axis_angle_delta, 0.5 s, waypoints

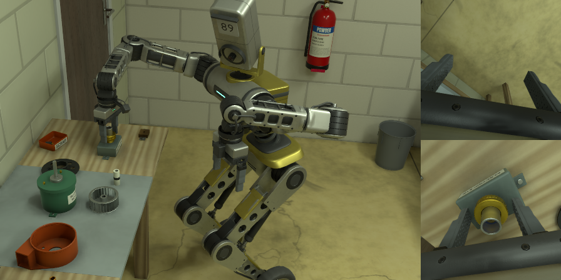R 475 -162 63, 0 0 -100, 78 62 0, 64. L 331 400 185, 0 0 -100, 0 100 0, 110. Base. Camera 1035 1449 1028, -45 -74 -50, -87 50 5

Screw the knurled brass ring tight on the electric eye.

right position: 0.0 0.0 1.0; rotation: 0.02 -0.07 -1.00 0.7; gripper: 7.5
base: 0.0 0.0 0.0
